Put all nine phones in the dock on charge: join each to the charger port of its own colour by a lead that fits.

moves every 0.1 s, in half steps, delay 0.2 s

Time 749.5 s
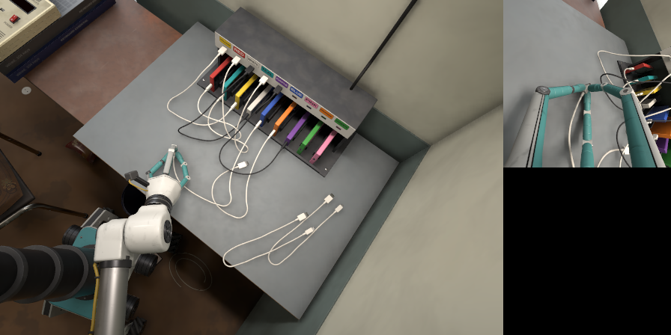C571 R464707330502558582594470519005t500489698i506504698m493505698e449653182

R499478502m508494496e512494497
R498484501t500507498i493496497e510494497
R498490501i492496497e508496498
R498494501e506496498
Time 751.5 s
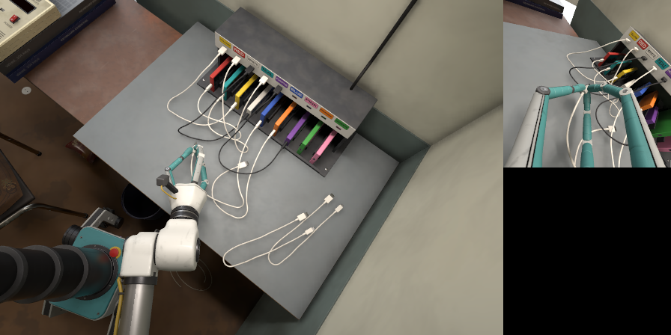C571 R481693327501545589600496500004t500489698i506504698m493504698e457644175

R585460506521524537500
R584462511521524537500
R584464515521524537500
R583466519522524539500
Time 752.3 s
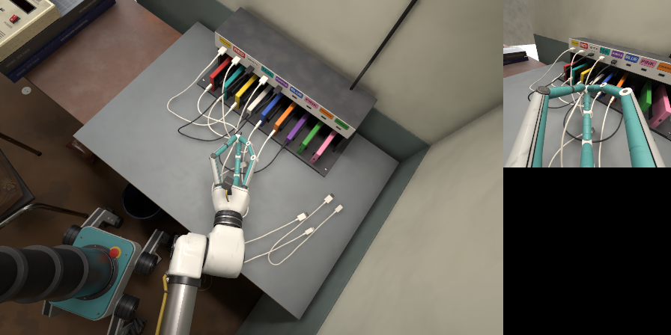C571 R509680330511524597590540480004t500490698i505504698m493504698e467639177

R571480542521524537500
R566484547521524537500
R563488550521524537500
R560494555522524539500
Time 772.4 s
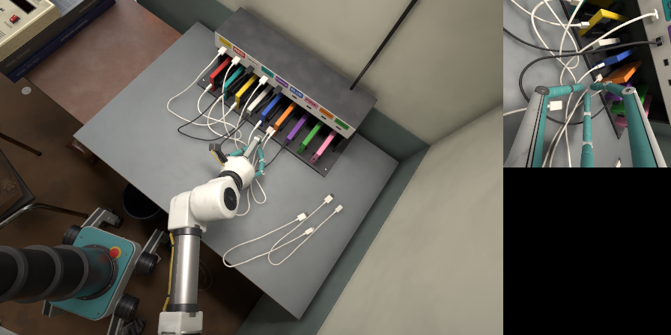C571 R521705335535564568592462489014t500487699i512507700m488507700e476650197

R499500496t500502500i498498500m502498500
R501500496t500503499i495497498m505497498
R500502494t500501500i498499500m502499500
R500502494i499500500
Rt500504499i495497499m504497499
Ri494496498m505496498
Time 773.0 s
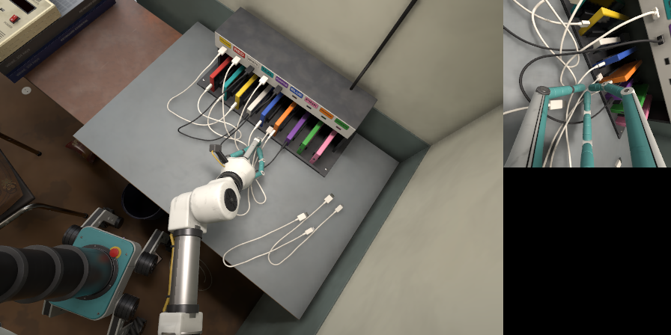C571 R521705335535564568592462489007t500489699i508505698m492505698e476649197

R499498498t500504499m505497498
Rt500502501i500500501m501499501
Ri498499501
Rt500503501i498499501m502498501
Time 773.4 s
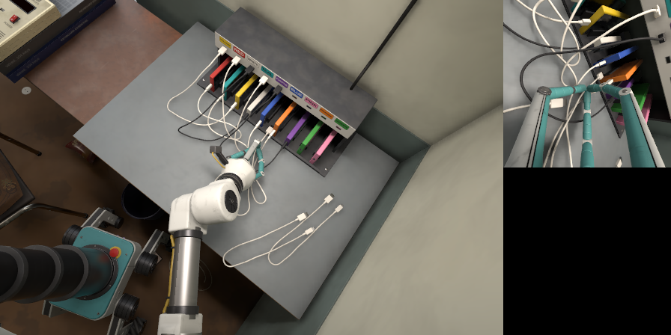C571 R521705334535564568592462489001t500492698i505503698m494503698e476649197

Rt500505500i496498500m504497500
Rt500506500i495498500m505497500
Rt500507499i494497499m506496499
Rt500508499i494496499m507495499
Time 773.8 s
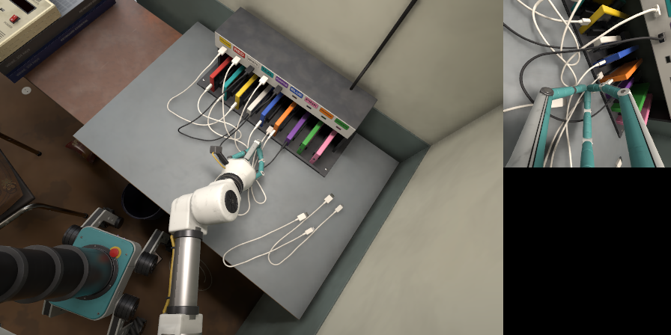C571 R521705334535564568592462489000t500493700i505503700m495504700e476649197

Rt500507497i493496497m508494497
Rt500510496i489494495m511492495
Rt500511496i489493495
hold
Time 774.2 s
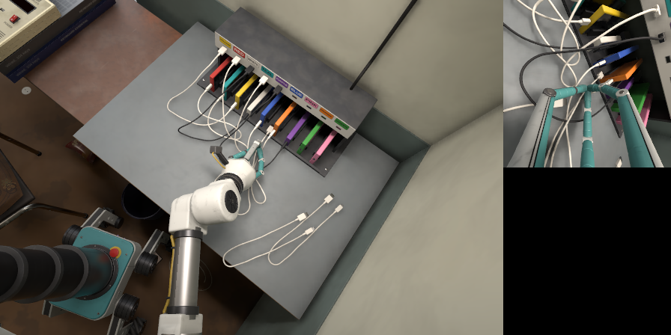C571 R521705334535564568592462489000t500494701i505503701m495504702e476649197

R494494495
R493492492500498500500t500510496
R491490484m511492495
R490486480
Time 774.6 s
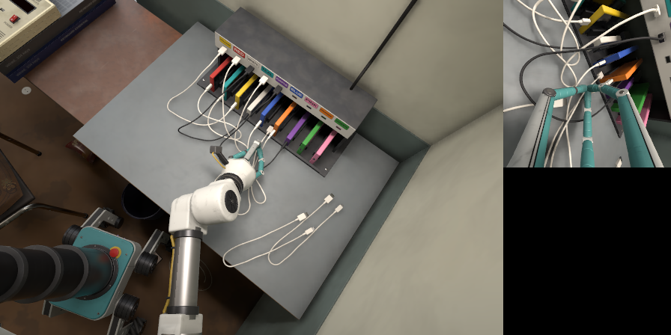C571 R521705334535564568592462489000t500495701i504503701m495504701e476649196

R485480471500496500500
R481474464500494500500
R477468457500492500500
R474464455500492500500
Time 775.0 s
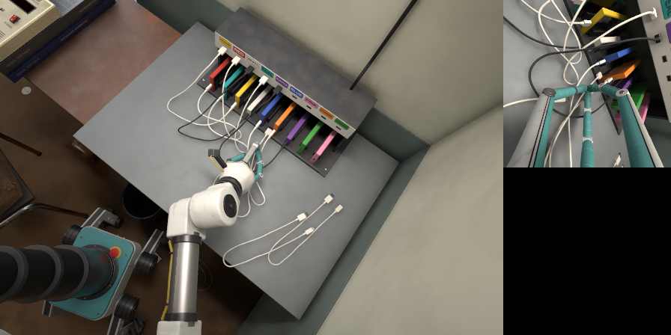C571 R520704331534564568592462490000t500495701i504503701m495504701e476647193

R474466462500490500500
R477472471e515456464
R485482484500494500500e512468478
Re509482489
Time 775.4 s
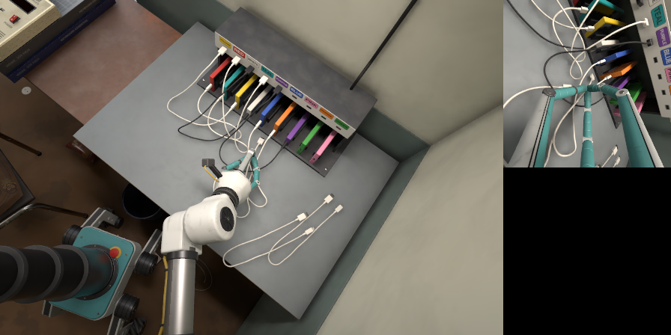C571 R516699325531564570592462494000t500495701i504503701m495504701e476641185

hold
hold
R498498499
hold
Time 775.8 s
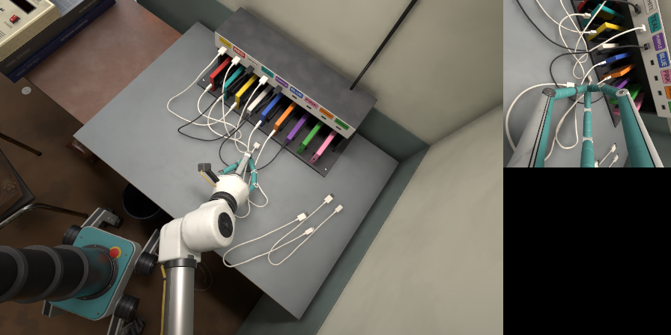C571 R514697323529564571592462496000t500495701i504503701m495504701e478637183

hold
R497492497
R496486495
R494480493
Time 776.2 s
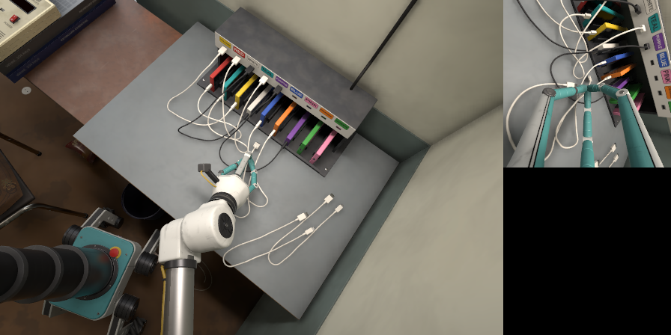C571 R514697322529564571592462496000t500495701i504503701m495504701e478637183

R493476492499498498500
R490466486
R485456484499496498500
R475450478500494500500
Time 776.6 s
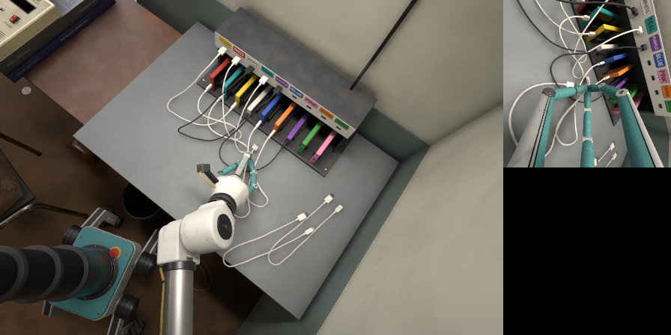C571 R514694321529564571592462497000t500495701i504503701m495504701e478635181

R464450477500488500500
R451458475500484500500e514438463
R441466476500478500500
R431476479500476500500
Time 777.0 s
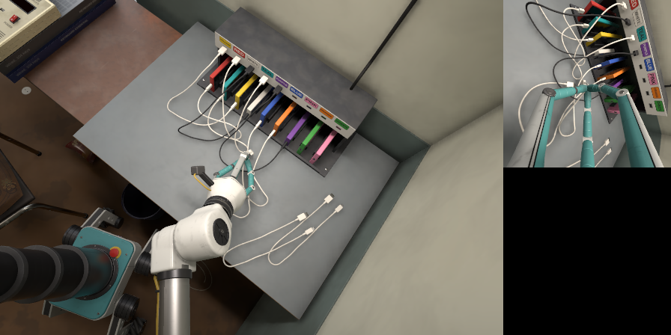C571 R511688318527564572592462500000t500495701i504503701m495504701e479630177

R425484485500476500500
R417492489498478501500
R417498493496478501500
R415506496496480501500
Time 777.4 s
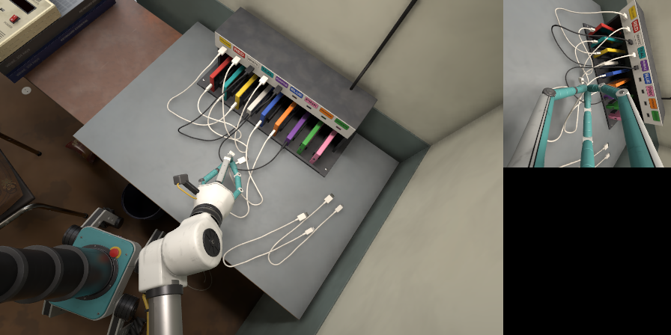C571 R499683315517564574592462512000t500495701i504503701m495504701e480621172

R418516499496480501500e512490505
R423528502494480502500
R430540504494480500500
R441552505494482500500
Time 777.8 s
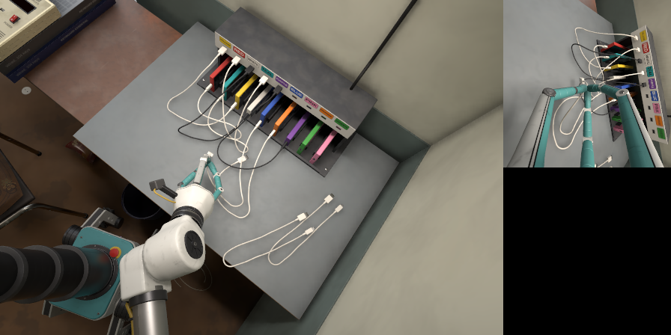C571 R487684314510566575590462522000t500495701i504503701m495504701e481620171

R453560503494484500500
R465564500494486502500
R474566495496488501500
R483564491496492501500
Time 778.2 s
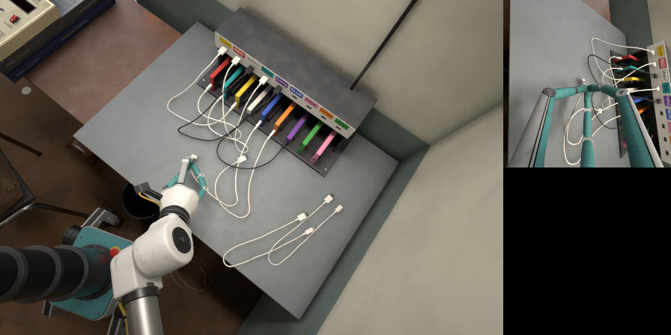C571 R476693315502569573587463532000t500495701i504503701m495504701e483623175

R490558486496494499500
R494548487
R497538488498496499500
R500528492
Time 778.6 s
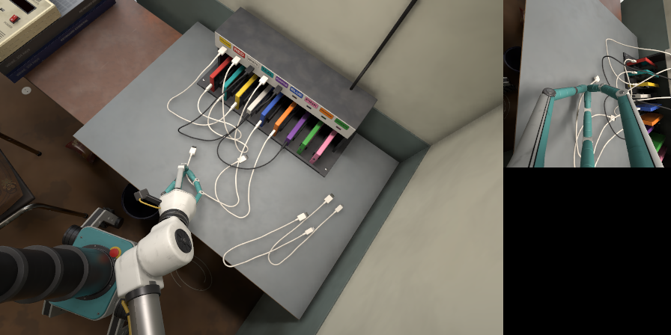C571 R473704313498570571586464537000t500495701i504503701m495504701e481626176

R500520494e509492502
R499512496500498500500e511490503
Re511490503
hold
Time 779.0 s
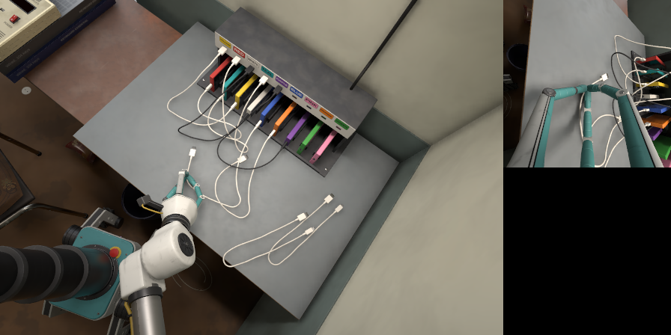C571 R473708312498570571585464539000t500495701i504503701m495504701e481626176

Rt500509497i490494496m510493496
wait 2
Rt500507497i492495496m508494496
R498498501t500500498i499499498m501498497
Rt500492499i507504499m493503498
Rt500489499i509505499m491504499
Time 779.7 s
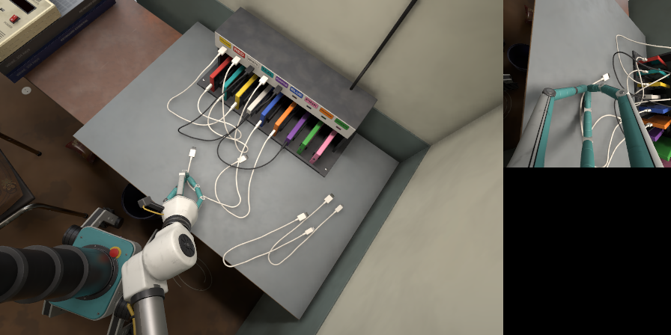C571 R473709312497570571585464539000t500495701i505503701m495504701e482625176

Rt500489500m491504500
Rt500491501
Rt500493501
Rt500494501m497501500
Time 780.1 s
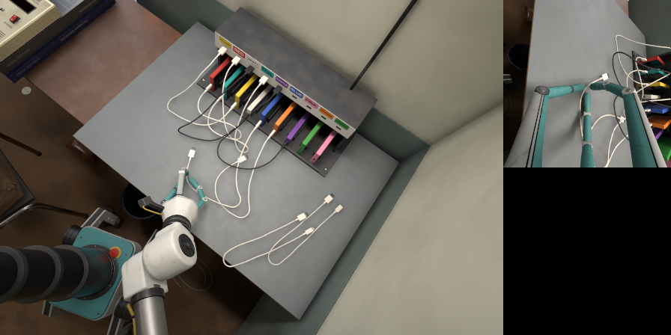C571 R473708312497570571585464539016t500486698i513508700m487508699e482625176

Rt500494501
R498500499t500494502
R498492499t500499500i496498498m503498499
R496482499t500505499i491495497m509494498
